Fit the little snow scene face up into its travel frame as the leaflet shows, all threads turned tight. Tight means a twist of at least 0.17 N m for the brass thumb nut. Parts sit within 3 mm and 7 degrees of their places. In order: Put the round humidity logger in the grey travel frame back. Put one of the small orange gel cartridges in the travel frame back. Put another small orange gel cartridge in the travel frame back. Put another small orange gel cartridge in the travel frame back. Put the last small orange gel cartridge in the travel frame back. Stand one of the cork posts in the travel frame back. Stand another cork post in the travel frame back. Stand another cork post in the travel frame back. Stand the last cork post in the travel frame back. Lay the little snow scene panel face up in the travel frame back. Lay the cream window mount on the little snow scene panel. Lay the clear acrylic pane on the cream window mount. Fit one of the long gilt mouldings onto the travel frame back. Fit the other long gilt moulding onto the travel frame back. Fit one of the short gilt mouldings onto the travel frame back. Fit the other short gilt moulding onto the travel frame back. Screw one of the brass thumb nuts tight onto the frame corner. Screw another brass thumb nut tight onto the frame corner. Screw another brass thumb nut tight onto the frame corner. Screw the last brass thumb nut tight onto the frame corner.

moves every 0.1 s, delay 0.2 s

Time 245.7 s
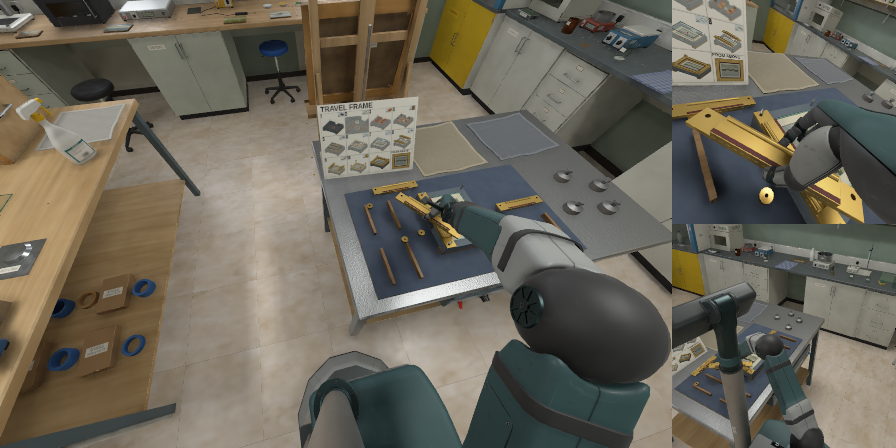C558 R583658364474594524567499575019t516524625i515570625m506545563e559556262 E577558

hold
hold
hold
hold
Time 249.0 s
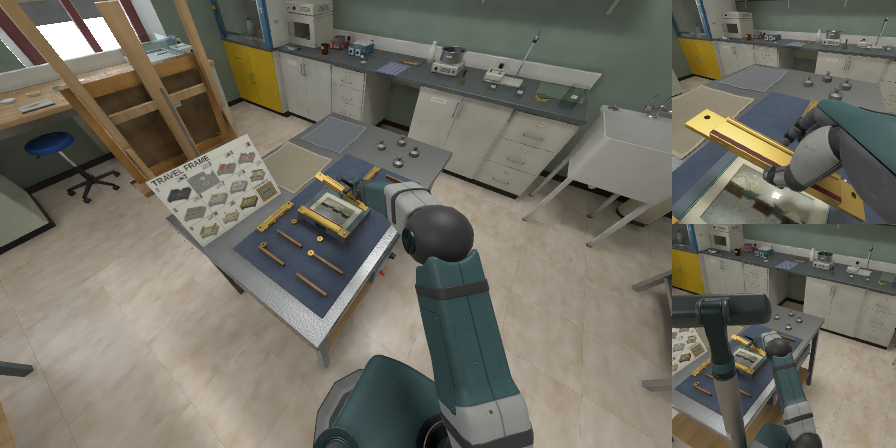C551 R514652428443573538555500584019t515524625i515570625m506545563e542572306 E536551

R509500508
R503499500
hold
hold
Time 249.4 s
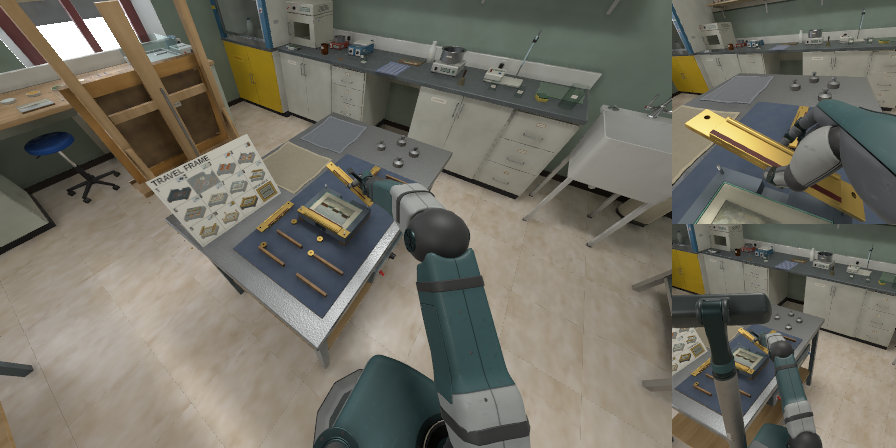C551 R518652432442570542559501581019t515524625i515570625m506545563e544576308 E536551

hold
R500502500501500500500t501508498i501491498
R500504500i501492498
R500504500501500501500t500507499
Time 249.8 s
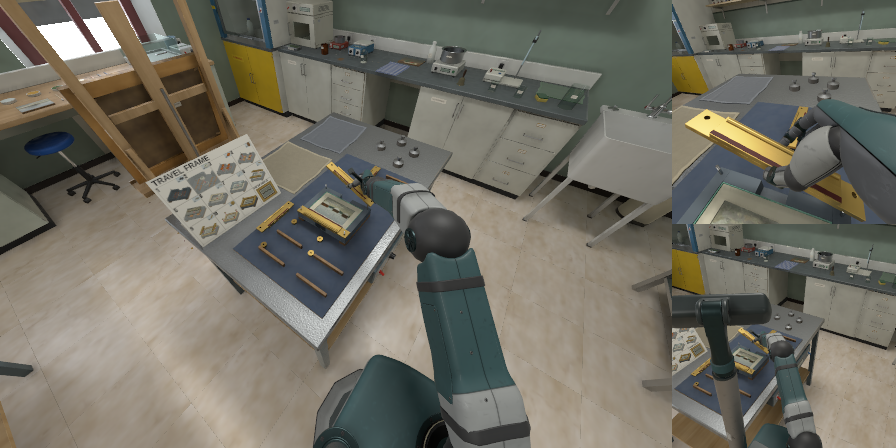C551 R518652432442570542559500581019t515524625i515570625m506545563e544576308 E536551

R499503500
R497507502i500493499
R495511504501500501500m500500501
R495514504i501494499
